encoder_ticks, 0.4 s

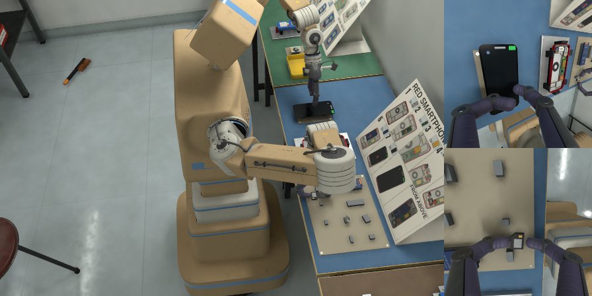R joints 119 37 -123 135 -64 2 10, 292 -258 5, 0 0 -100, -99 13 0, 24, tips 0 -21 130, 0 20 131. L joints 113 36 -109 116 -48 15 -95, 372 104 73, 0 -47 -88, 0 -88 47, 0, tips 0 0 146, 0 -11 109. Torso joints 374. Base. Camera 24 -1007 1201, -1 64 -77, 99 -9 -9
3405,2472,645,3589,1321,2074,2162,24,0,-21,130,0,20,131,3337,2452,809,3362,1503,2216,970,0,0,0,146,0,-11,109,374,0,0,2048

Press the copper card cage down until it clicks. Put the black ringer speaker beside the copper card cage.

3402,2472,644,3588,1322,2070,2161,14,0,-16,130,0,15,131,3337,2452,809,3362,1503,2216,970,0,0,0,147,0,-12,109,374,0,0,2048
